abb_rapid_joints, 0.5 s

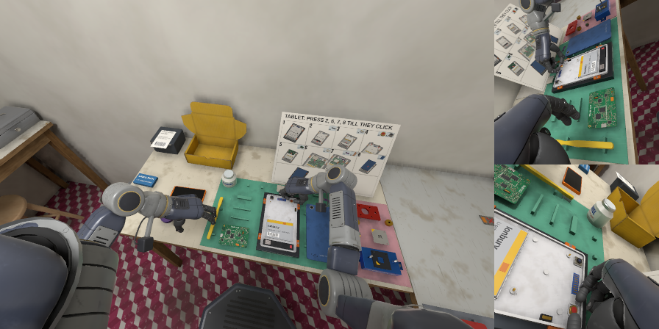R joints -8 24 11 71 32 -86 -77, 495 -94 17, 0 0 -100, 26 96 0, 6, tips 18 31 107, 18 62 108, 7 43 73, -10 40 65, -22 40 59. L joints -66 -43 70 124 69 -77 -47, 301 209 121, 0 -1 -100, -50 87 0, 83, tips 15 2 124, 24 -96 126, 6 -96 125, -10 -40 66, -22 -39 59. Torso joints 644. Base. Camera 107 15 697, 62 11 -78, 18 -98 0
T_ROB_R: MoveAbsJ [-7.5,23.9,10.6,71.4,31.6,-86.4,-76.7], vmax, fine, tool0;
T_ROB_R: g_MoveTo 6.3;
T_ROB_R: Set_thumb [17.6,31.4,106.5];
T_ROB_R: Set_index [18.0,62.2,107.9];
T_ROB_R: Set_middle [6.6,43.3,72.6];
T_ROB_R: Set_ring [-9.5,39.7,64.8];
T_ROB_R: Set_little [-21.6,39.9,58.6];
T_ROB_L: MoveAbsJ [-66.2,-43.4,70.2,124.3,68.6,-76.7,-46.9], vmax, fine, tool0;
T_ROB_L: g_MoveTo 83.0;
T_ROB_L: Set_thumb [14.6,2.3,124.2];
T_ROB_L: Set_index [23.9,-95.7,125.6];
T_ROB_L: Set_middle [6.1,-95.8,125.4];
T_ROB_L: Set_ring [-9.9,-40.0,65.7];
T_ROB_L: Set_little [-21.6,-38.7,59.5];
Set_torso [644.3];
Set_base [0.0,0.0,0.0];

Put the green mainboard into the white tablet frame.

T_ROB_R: MoveAbsJ [-4.0,21.8,12.0,81.7,32.4,-95.0,-75.0], vmax, fine, tool0;
T_ROB_R: g_MoveTo 7.3;
T_ROB_R: Set_thumb [17.6,31.2,106.7];
T_ROB_R: Set_index [17.8,62.9,108.1];
T_ROB_R: Set_middle [6.6,43.3,73.6];
T_ROB_R: Set_ring [-9.6,39.6,65.3];
T_ROB_R: Set_little [-21.6,39.1,59.1];
T_ROB_L: MoveAbsJ [-52.1,-36.2,42.3,129.4,34.0,-64.3,-16.4], vmax, fine, tool0;
T_ROB_L: g_MoveTo 82.5;
T_ROB_L: Set_thumb [14.7,2.2,124.3];
T_ROB_L: Set_index [23.8,-95.4,125.6];
T_ROB_L: Set_middle [6.0,-96.0,125.3];
T_ROB_L: Set_ring [-9.9,-40.0,65.8];
T_ROB_L: Set_little [-21.4,-38.8,59.5];
Set_base [-0.2,-0.1,0.0];
